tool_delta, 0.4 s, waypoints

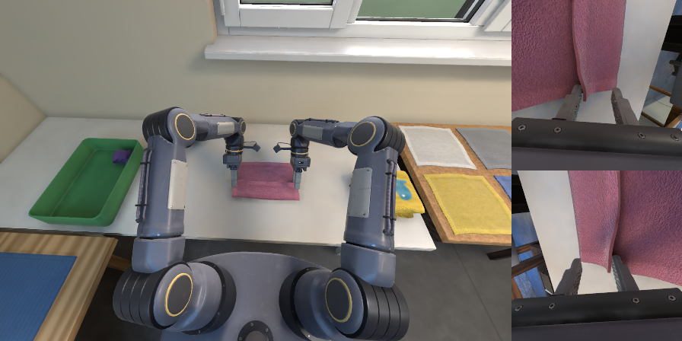R 166 691 414, -2 80 -60, 3 60 80, 43. L -86 690 426, -2 80 -59, -3 -59 -80, 42. Base. Head 3 55. Camera 728, 0 82 57, 100 0 0

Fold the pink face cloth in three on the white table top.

R499524472489500500500 L499477474511500500503 B500500500
